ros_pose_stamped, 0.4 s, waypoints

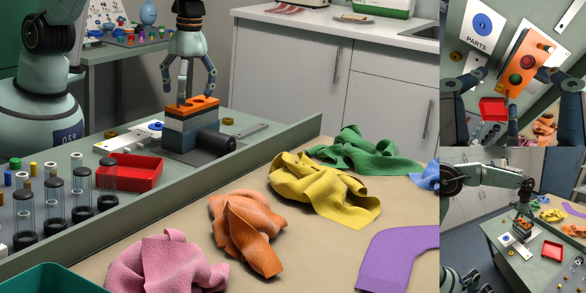R 510 -184 141, 0 -1 -100, 98 -18 0, 94, tips 0 -55 147, 48 28 147, -47 27 146. Base. Camera 1171 -1480 570, -37 86 -36, 91 42 6
pose: {position: {x: 0.5103, y: -0.1836, z: 0.1409}, orientation: {x: 0.770, y: 0.639, z: -0.004, w: 0.004}}
gripper: {position: 0.0941}
thumb: {thumb_x: 0.0000, thumb_y: -0.0552, thumb_z: 0.1466}
index: {index_x: 0.0477, index_y: 0.0277, index_z: 0.1467}
middle: {middle_x: -0.0475, middle_y: 0.0273, middle_z: 0.1463}
base: {forward: 0.0000, left: 0.0000, turn_left: 0.000}

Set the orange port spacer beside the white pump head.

pose: {position: {x: 0.5345, y: -0.1655, z: 0.1137}, orientation: {x: 0.768, y: 0.641, z: 0.001, w: 0.004}}
gripper: {position: 0.0871}
thumb: {thumb_x: 0.0000, thumb_y: -0.0492, thumb_z: 0.1466}
index: {index_x: 0.0428, index_y: 0.0247, index_z: 0.1467}
middle: {middle_x: -0.0415, middle_y: 0.0243, middle_z: 0.1463}
base: {forward: -0.0004, left: 0.0007, turn_left: 0.000}
